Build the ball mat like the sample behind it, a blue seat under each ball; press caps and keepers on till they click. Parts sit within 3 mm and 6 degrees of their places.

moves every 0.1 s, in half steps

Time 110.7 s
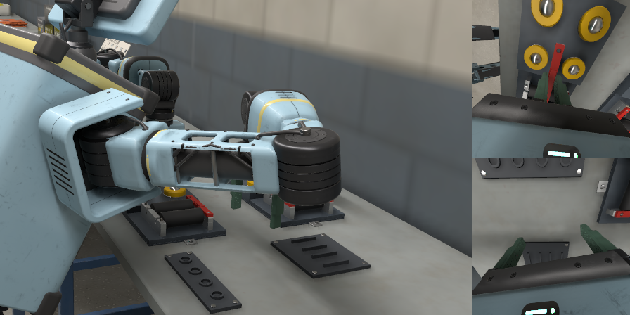C517 R518619541500600500437500578110e528570464 L461622603500600500587500549013e421571669

R550496420 L528504390500506500500
R537498443500500502500 L523508399
R523498466 L521512416498504500500
R511498485 L513516446
R502500498498500498500 L507518474
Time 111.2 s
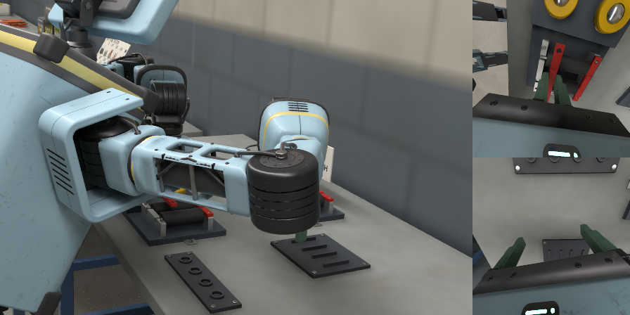C517 R527618527500600501437499578110e520573450 L467625579499600500589500545013e441571652

L502512491
hold
hold
hold
hold
R500500500 L489504494
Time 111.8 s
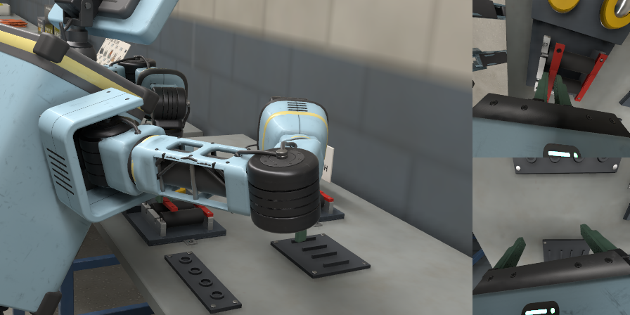C517 R527619528500600500437500578110e521573451 L467626578500600500589500545013e442572651

L478510491500502498500
L473514489
L478512491500502500500
L487514495
L495514497
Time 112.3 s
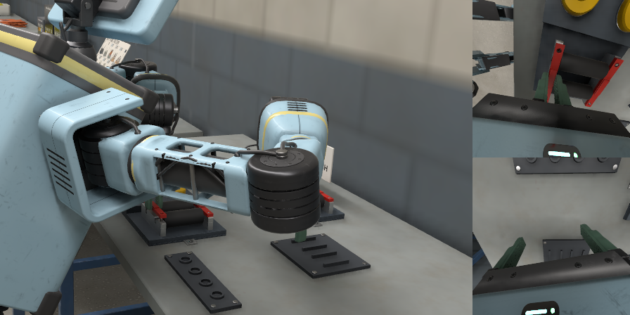C517 R527619528500600500437500578110e521573451 L462630575500600500590500544013e442574650

L500512500
L500508500
L500504500
hold
hold
L500508500
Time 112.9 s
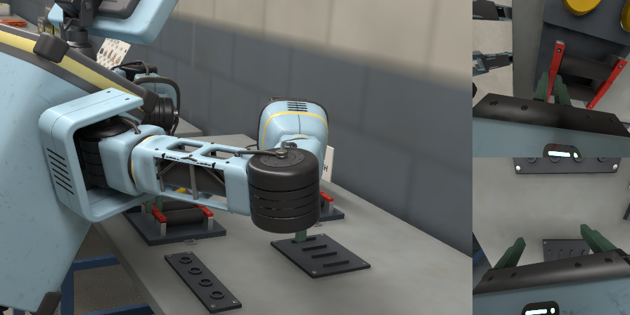C517 R527619528500600500437500578110e521573451 L462632575500600500590500544013e442575650

L500514500
L500518500
L500522500
L500522500
hold
L500514500
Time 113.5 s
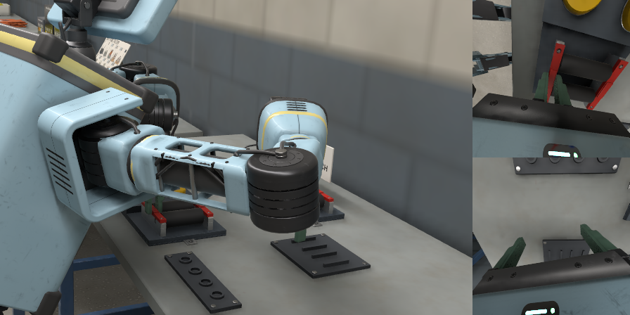C517 R527619528500600500437500578110e520573451 L462632575501600500590499544013e442575650

L500506500e500496500
L500500500
L500494500
hold
hold
L500500500
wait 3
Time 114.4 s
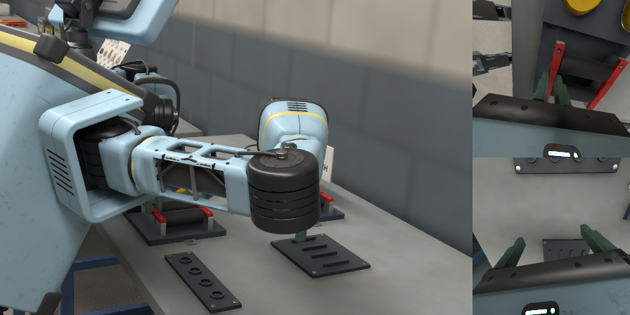C517 R527619528500600500437500578110e521573451 L462632575501600500590499544013e442574650

L500500500500500500513
hold
hold
hold
L500492500
